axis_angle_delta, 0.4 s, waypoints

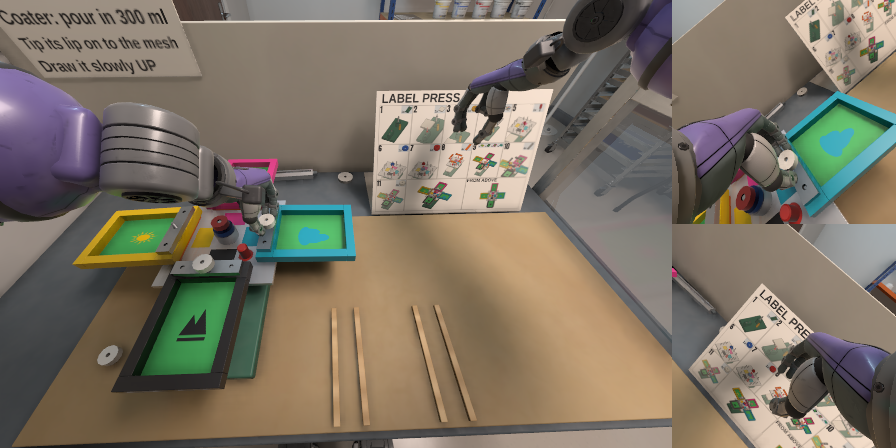R 618 -303 229, 0 0 -100, 97 25 0, 39, tips 15 20 124, 24 73 125, 6 74 125, -10 40 66. L 455 116 153, -1 0 -100, -98 17 1, 31, tips 15 -24 125, 23 -70 125, 7 -70 125, -10 -41 66. Base. Head -3 50. Camera 177 -3 463, 65 -3 -76, -4 -100 0

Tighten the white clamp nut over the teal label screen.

right position: 0.0 0.0 -0.1; gripper: 3.9; thumb: 0.0 -0.1 0.0; index: 0.0 0.0 0.0; middle: 0.0 -0.1 0.0; ring: 0.0 0.0 -0.1
left position: 0.2 -0.2 0.0; rotation: 0.00 0.00 1.00 42.6; thumb: -0.1 -0.1 0.0; index: 0.1 0.0 0.0; middle: 0.0 0.0 0.0; ring: 0.0 0.0 -0.1
base: -0.1 0.0 0.0
head: -1.0 -0.1
